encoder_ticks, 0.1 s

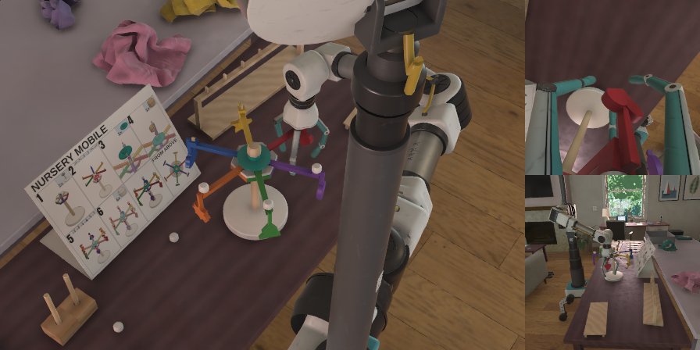R joints 94 89 -118 73 -80 66 -7, 390 -647 105, 2 3 -100, -98 21 -1, 75, tips 0 -44 200, 38 22 200, -38 22 200. Torso joints 397. Base. Camera -152 409 1574, 32 -52 -79, -86 -51 -1
3123,3057,703,2875,1137,2799,1974,75,0,-44,200,38,22,200,-38,22,200,397,0,0,2048

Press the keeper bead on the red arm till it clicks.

3138,3071,724,2897,1091,2832,1996,76,0,-44,200,38,22,200,-38,22,200,396,0,0,2048
